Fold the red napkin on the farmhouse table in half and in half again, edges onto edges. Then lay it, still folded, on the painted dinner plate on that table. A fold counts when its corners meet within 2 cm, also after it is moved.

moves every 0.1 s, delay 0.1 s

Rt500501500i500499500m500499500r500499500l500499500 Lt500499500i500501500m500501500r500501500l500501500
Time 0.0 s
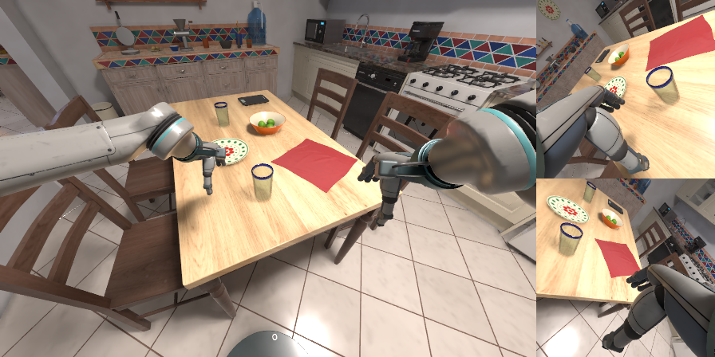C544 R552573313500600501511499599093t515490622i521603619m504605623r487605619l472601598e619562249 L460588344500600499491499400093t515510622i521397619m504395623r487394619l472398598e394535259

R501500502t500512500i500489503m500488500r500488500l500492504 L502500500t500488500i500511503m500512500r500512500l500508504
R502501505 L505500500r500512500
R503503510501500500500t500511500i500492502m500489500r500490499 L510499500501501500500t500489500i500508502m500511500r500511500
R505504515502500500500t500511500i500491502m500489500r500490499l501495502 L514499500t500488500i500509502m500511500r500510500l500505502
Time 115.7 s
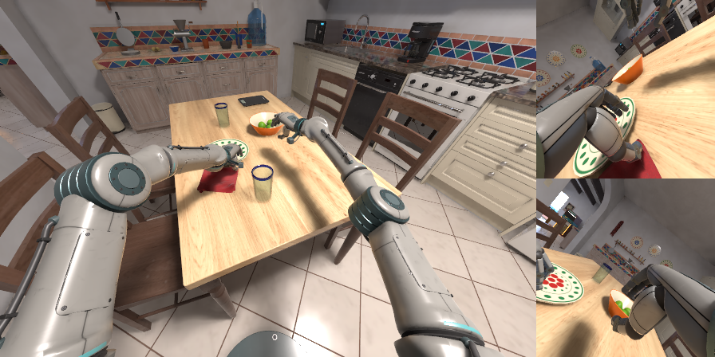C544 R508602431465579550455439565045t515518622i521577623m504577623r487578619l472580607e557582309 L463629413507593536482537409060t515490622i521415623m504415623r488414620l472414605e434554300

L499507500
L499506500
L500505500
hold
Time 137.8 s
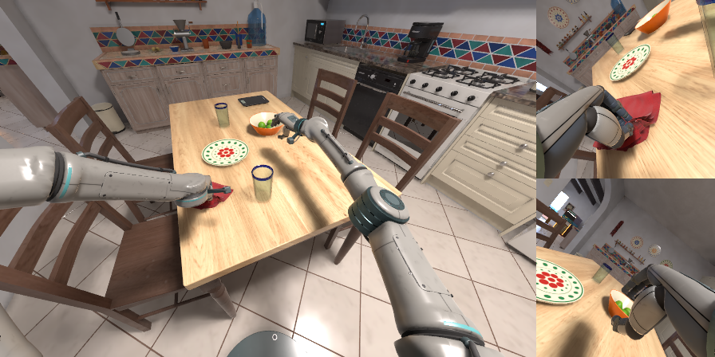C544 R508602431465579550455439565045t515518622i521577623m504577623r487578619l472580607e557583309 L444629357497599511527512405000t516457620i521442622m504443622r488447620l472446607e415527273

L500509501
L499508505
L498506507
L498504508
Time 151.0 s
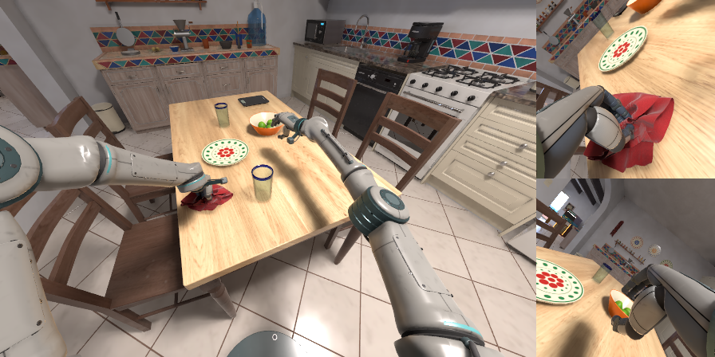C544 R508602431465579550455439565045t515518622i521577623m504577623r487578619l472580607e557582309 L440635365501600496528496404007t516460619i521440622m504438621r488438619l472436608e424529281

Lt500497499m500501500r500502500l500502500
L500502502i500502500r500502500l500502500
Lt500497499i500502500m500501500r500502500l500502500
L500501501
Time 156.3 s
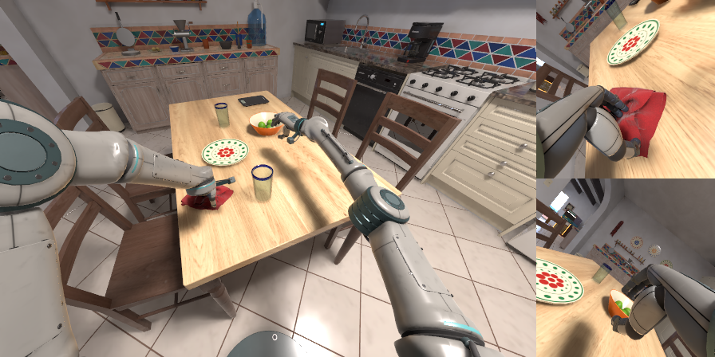C543 R508602431465579550455439565045t515518622i521577623m504577623r487578619l472580607e557582309 L443635362500600498543498410057t515487622i521414623m504417622r487418620l472417606e436525281

L500504497499503499500i500497500
Lt500507500i500496500m500490501r500496500l500496499
L500504497499502500500t500502500i500502500m500495501r500501500l500501500
L500504497499503500500t500497501i500505501m500499501r500504500l500503501
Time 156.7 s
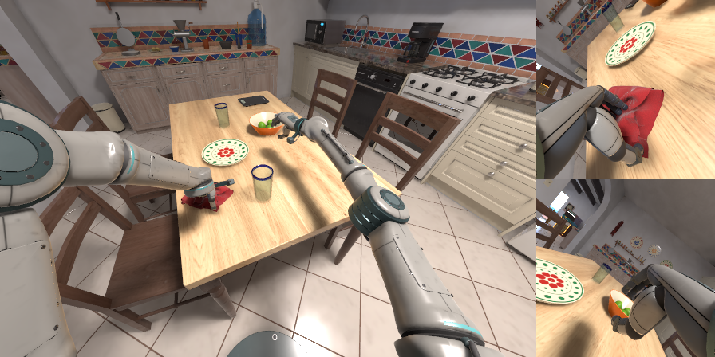C543 R508602431465579550455439565045t515518622i521577623m504577623r487578619l472580607e557582309 L443635361501600499540499409071t515495622i521410623m504410623r487414620l472413605e436525280

L500504497499503499500t500498500i500503500m500501500r500502500l500502501
L499504497499503499500t500496500i500502500m500503500
L500504496499503500500t500499500i499500500m500502500r500497500l500498499
L500504496499503500500t500503500i500497499m500500501r500493500l500494498
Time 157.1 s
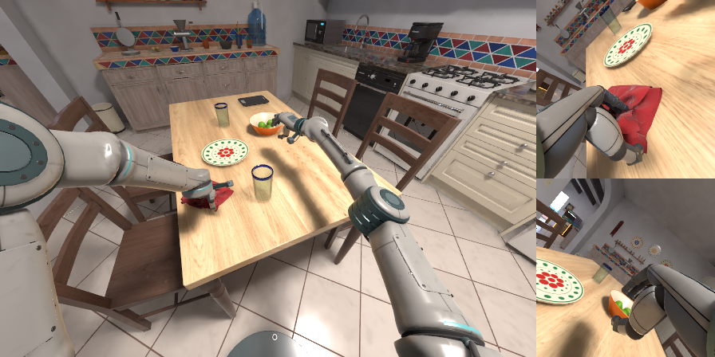C544 R508602431465579550455439565045t515518622i521577623m504577623r487578619l472580607e557582309 L443635360500600499537499407066t515492622i521413623m504409623r487417620l472415606e436524279

L500504496499502499500t500506500i500494499m500498500r500491500l500492497
L500504496499502499500t500507500i500493499m500497500r500491500l500492497
L500504496499503500500t500505500m500497500r500494500
L500504496499503500500
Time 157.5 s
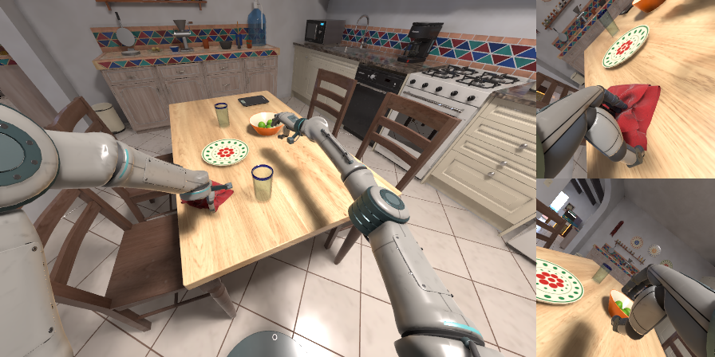C544 R508602431465579550455439565045t515518622i521577623m504577623r487578619l472580607e557582309 L443635359500600499534499406077t515498622i521407622m504405623r487407620l472407603e435523278

L500503496499503499500
hold
L499503498499502499500m501502501
hold
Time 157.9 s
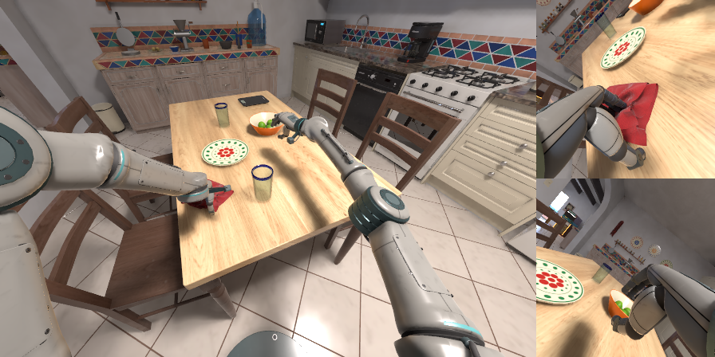C544 R508602431465579550455439565045t515518622i521577623m504577623r487578619l472580607e557582309 L443635358500600500531499405081t515499622i521405622m504402623r487405620l472406602e434523278

L499502499495501499500m501503501
L500500500491500498500m501504500e494503502
L500499502489500496500
L500499502488501496500m500505500
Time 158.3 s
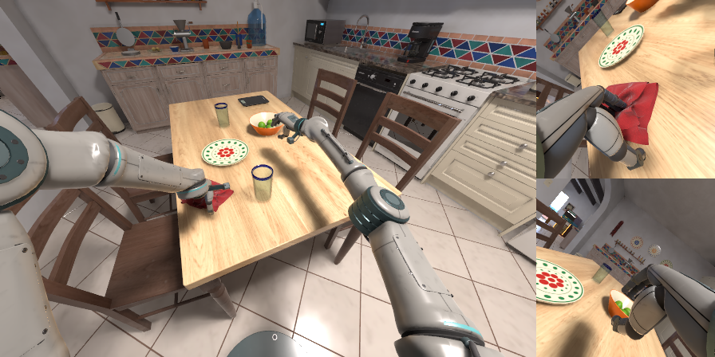C544 R508602431465579550455439565045t515518622i521577623m504577623r487578619l472580607e557582309 L443634358502600492530492405081t515500622i521405622m504403623r487405620l472406602e430524278

L499500500492501497500
hold
L500503498498500499500
L500503499m499503501
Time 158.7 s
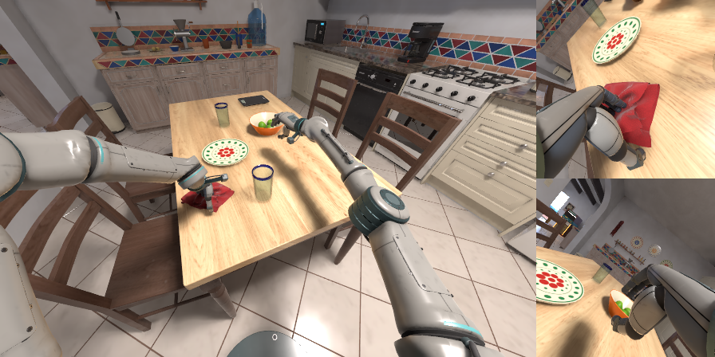C544 R508602431465579550455439565045t515518622i521577623m504577623r487578619l472580607e557582309 L443633358505599484529483406080t515500622i521405622m504405622r487405620l472406602e424527278

hold
Lr500503500l500503501
L500503498499500500500t500493500i500503500r500506500l500505502
L500502498500500500500t500495500i500504501m500504500r500503500l500503501
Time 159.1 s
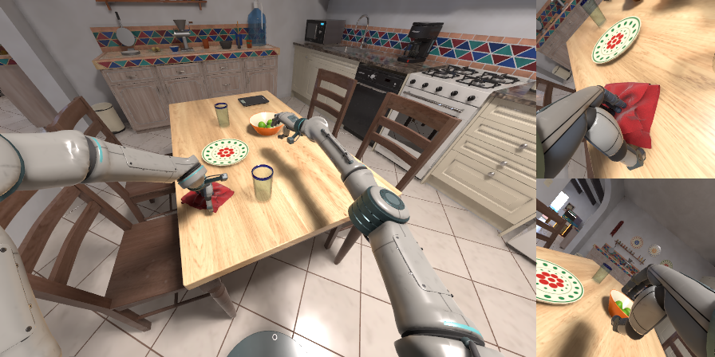C544 R508602431465579550455439565045t515518622i521577623m504577623r487578619l472580607e557582309 L443633358505599484529483406079t515500622i521405622m504406623r487405620l472406602e424527278

L500502500499499500500i500503501r500502500
L500502501499498500500t500497500i500509501m500501500r500506500l500505502
L500502502498497499500t501485499i500514501m500503500r500507500
L500502503498497499500t500497500i500505500m500505500r500504500l500500501
